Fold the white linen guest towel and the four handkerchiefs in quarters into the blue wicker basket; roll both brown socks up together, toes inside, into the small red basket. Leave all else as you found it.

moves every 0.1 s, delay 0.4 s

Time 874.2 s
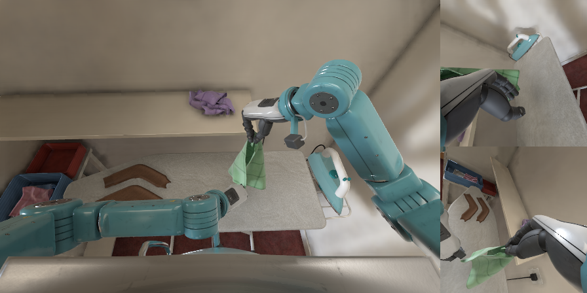C555 R525596325501600500426500567000t515541625i521549625m508548626e593589277 L511641301481594528416499446029t515475624i521431625m504431625e425597272 E500554

L517499507
L513500507
L508500506
L504500504
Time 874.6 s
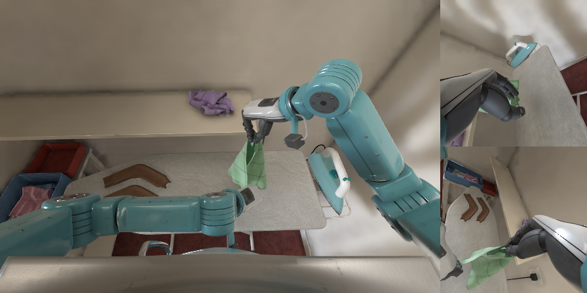C555 R525596325501600500426500567000t515541625i521549625m508548626e592589277 L520640300484595527413500451029t515475624i521431625m504431625e433597275 E500554

hold
hold
hold
L499500501
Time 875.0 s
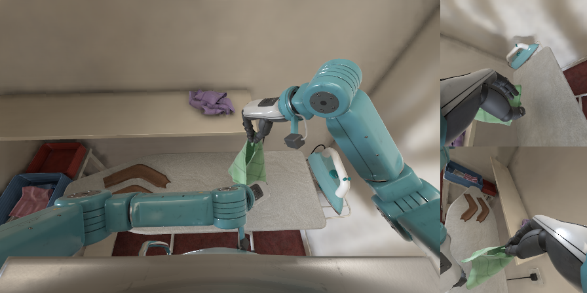C555 R525596325501600500426500567000t515541625i521549625m508548626e592589278 L525640303484595527413500451029t515475624i521431625m504431625e438596276 E500554

L498500503
L498500505
L498500507
L497500508
L496500509
L496500509
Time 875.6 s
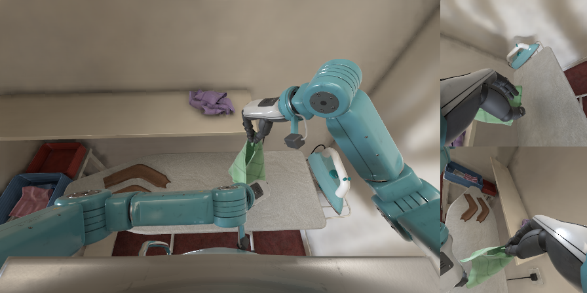C555 R525596325501600500426500567000t515541625i521549625m508548626e592589278 L525640304485595527413500451029t515475624i521431625m504431625e438596277 E500554

L497500509
L497500509
L497499508
L498499506
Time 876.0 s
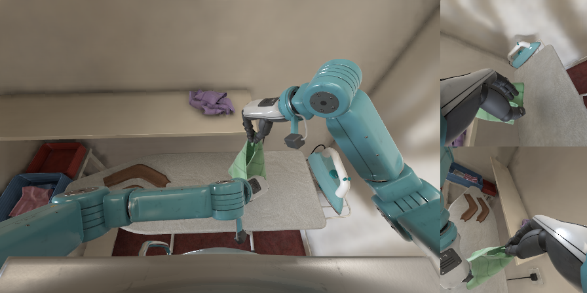C555 R525596325501600500426500567000t515541625i521549625m508548626e592589277 L524640307484595527413500451029t515475624i521431625m504431625e437595278 E500554

L499500504
hold
hold
hold
